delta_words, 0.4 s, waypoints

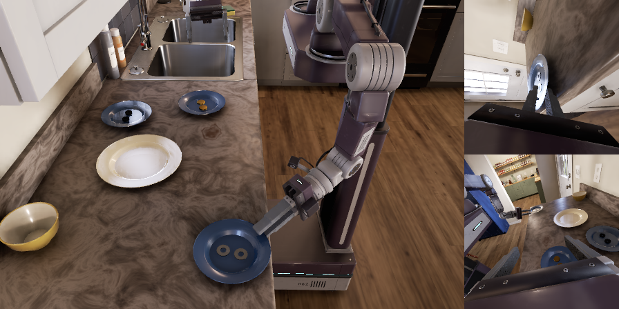R -81 434 1184, 8 47 -88, -100 7 -5, 110. L 68 636 520, -77 36 -52, 30 93 20, 20. Camera 665, 0 62 78, 100 0 0

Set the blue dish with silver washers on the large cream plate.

R right 0 tipaway 0 L right 0 close 20
